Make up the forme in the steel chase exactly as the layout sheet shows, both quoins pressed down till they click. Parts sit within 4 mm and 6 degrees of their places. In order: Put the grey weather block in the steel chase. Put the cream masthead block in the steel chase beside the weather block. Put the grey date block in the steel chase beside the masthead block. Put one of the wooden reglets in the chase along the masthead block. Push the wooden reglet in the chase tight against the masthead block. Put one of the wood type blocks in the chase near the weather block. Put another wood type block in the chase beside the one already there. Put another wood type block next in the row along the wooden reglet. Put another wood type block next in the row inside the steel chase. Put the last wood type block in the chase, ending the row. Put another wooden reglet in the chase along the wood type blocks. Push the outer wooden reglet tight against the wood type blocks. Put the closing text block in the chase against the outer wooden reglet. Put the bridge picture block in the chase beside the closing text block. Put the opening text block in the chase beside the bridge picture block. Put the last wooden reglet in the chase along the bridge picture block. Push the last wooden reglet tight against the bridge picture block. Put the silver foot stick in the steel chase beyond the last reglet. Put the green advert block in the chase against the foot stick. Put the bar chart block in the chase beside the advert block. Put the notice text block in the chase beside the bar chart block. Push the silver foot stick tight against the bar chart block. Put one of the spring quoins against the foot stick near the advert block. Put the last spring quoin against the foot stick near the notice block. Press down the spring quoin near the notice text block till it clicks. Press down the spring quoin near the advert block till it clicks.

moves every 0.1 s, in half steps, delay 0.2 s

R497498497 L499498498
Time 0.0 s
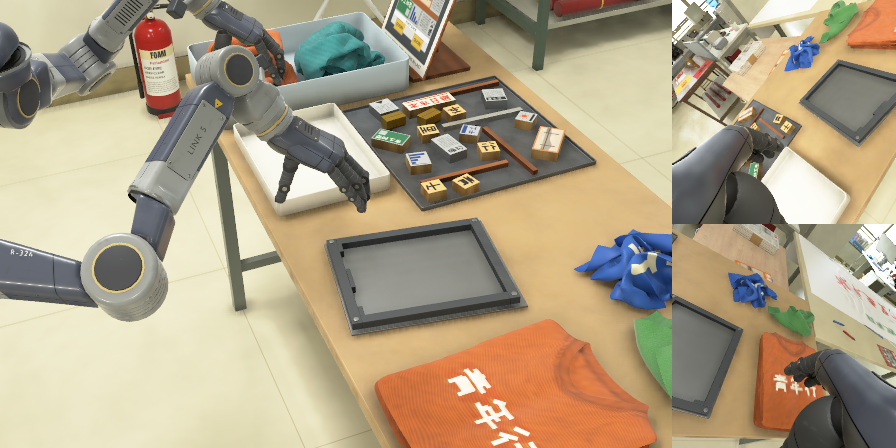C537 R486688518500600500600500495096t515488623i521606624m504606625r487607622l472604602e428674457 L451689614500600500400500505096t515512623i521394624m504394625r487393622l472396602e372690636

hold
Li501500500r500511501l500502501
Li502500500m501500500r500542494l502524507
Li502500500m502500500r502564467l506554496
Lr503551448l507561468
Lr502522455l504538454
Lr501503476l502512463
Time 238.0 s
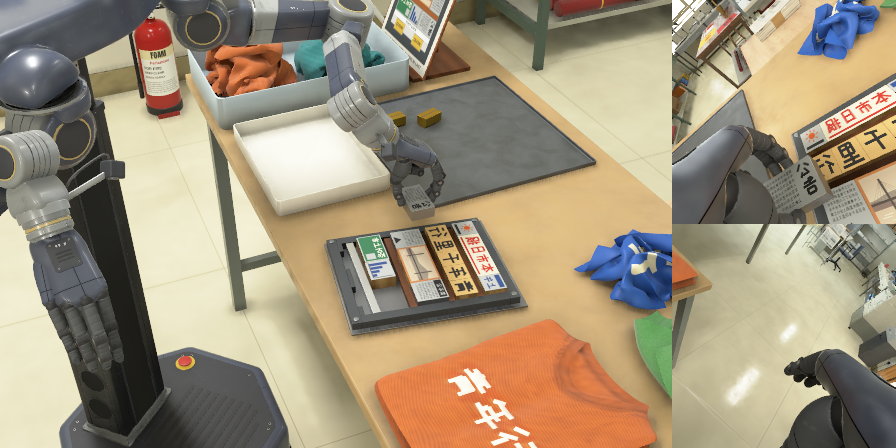C537 R414700463500600500552500414096t515488623i521606624m504606625r487607622l472604602e338697488 L525742585500600500405500470041t515481624i524426625m507425625r490458556l478458551e499687652

L462496386500510500500e507504384
L463498388498510500500e497502390
L466502395498508500500e490500397
L474512422e486502421
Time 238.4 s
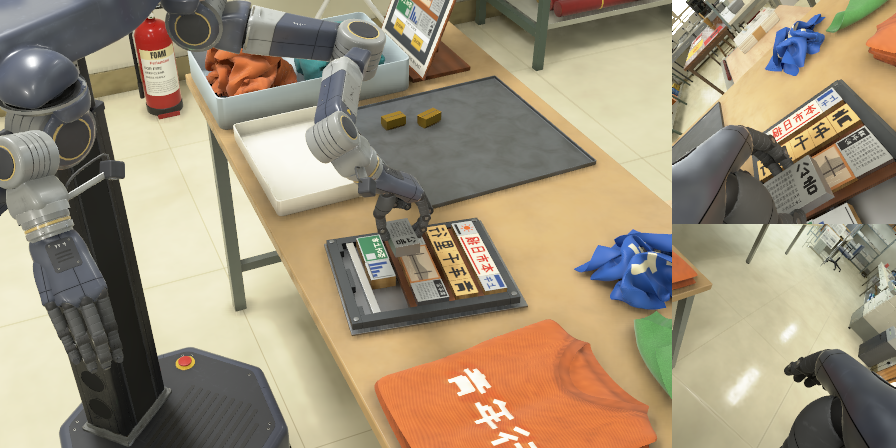C537 R414700463500600500552500414096t515488623i521606624m504606625r487607622l472604602e338697488 L516742559500600501403500476041t515481624i524426625m507425625r490458556l478458551e501688627

L487522462498502500500e489508460
L496522491498502500500e495510488
hold
hold
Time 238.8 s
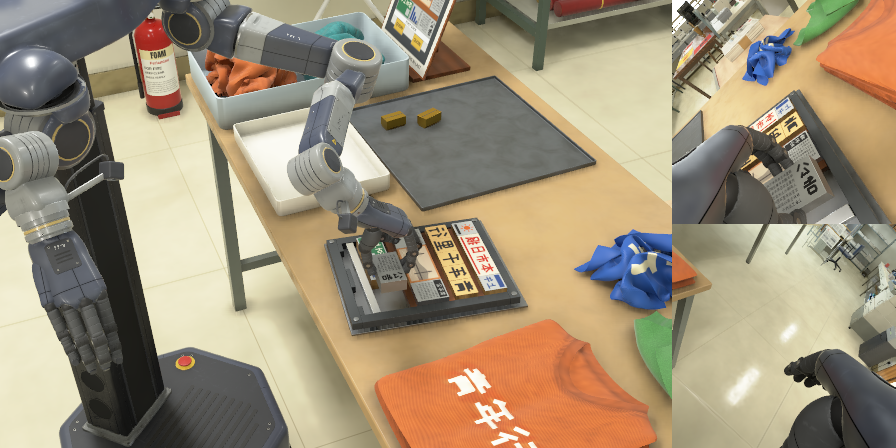C537 R414700463500600500552500414096t515488623i521606624m504606625r487607622l472604602e338697488 L512746545500600500402500479041t515481624i524426625m507425625r490458556l478458551e498690616

hold
hold
hold
hold
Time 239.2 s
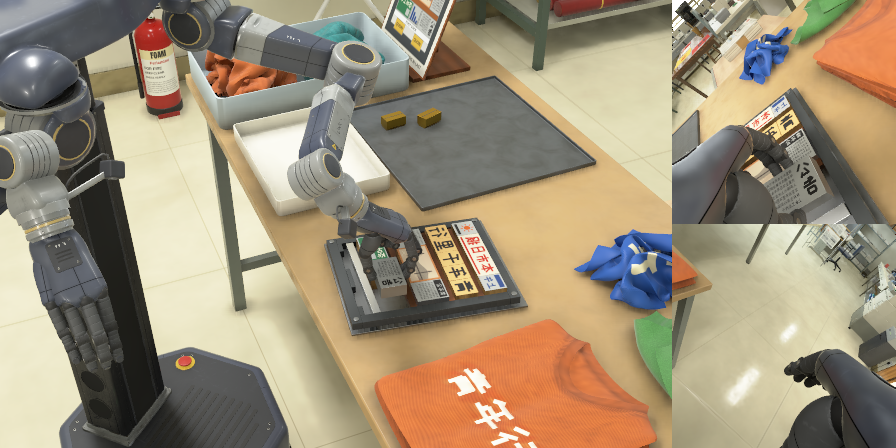C537 R414700463500600500552500414096t515488623i521606624m504606625r487607622l472604602e338697488 L512747545500600500402500479041t515481624i524426625m507425625r490458556l478458551e498690616

L501496506
hold
hold
hold
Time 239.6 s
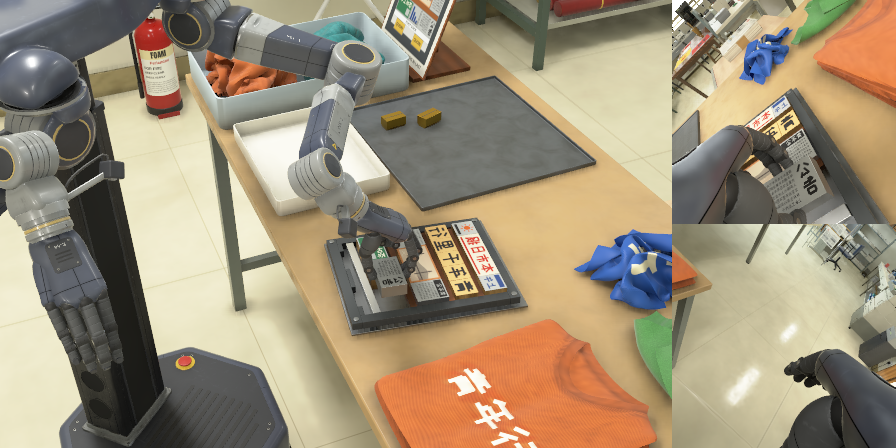C537 R414700463500600500552500414096t515488623i521606624m504606625r487607622l472604602e338697488 L512747545500600500402500479041t515481624i524426625m507425625r490458556l478458551e499690617

L496502499502500492500
L495508497504500484500
L495518497505500479500
L497524497506500477500
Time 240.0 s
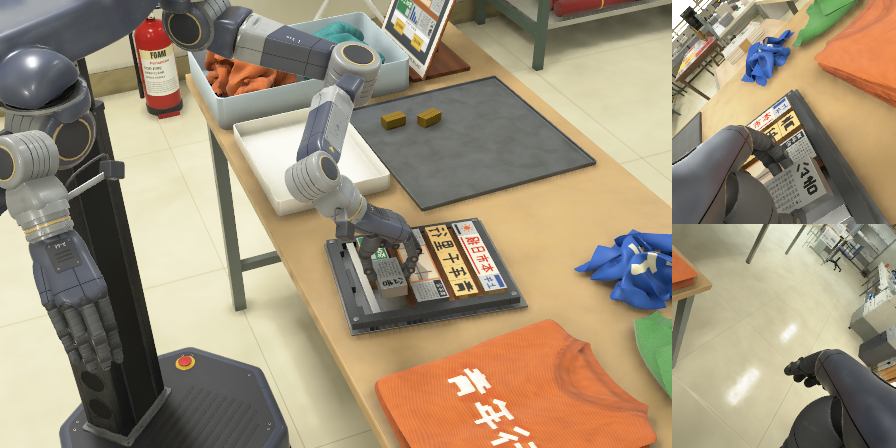C537 R414700463500600500552500414096t515488623i521606624m504606625r487607622l472604602e338697488 L512748544506600501402506480041t515481624i524426625m507425625r490458556l478458551e498690615

L496518501503500486500t501488498m499506499r500499499
L497510505
L498506510
L498502510
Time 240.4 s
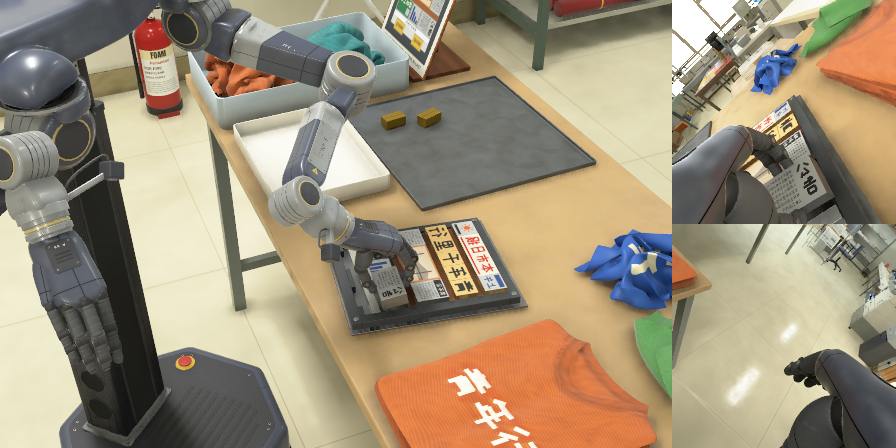C537 R414700463500600500552500414096t515488623i521606624m504606625r487607622l472604602e338697488 L512753544517599504404517480041t515481624i524426625m506426626r490457556l478458551e496692611

L499502506
L499506504
L496506501
L494504501
